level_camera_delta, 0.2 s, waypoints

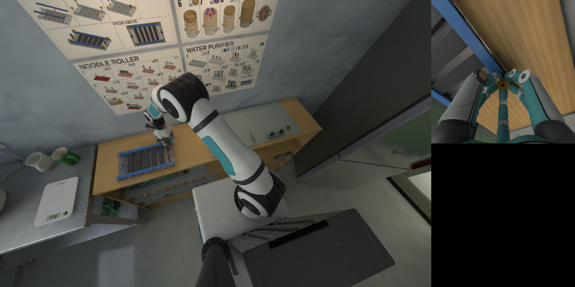R -304 787 488, 0 100 -1, 94 0 33, 20, tips 0 -17 147, 17 -5 147, 11 14 146, -11 15 147, -17 -6 146. Base. Camera 1631, 0 86 51, 100 0 0

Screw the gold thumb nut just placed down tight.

R501500500501553500485t500508496i490502495m494493495r505491495l509504495 B500500500
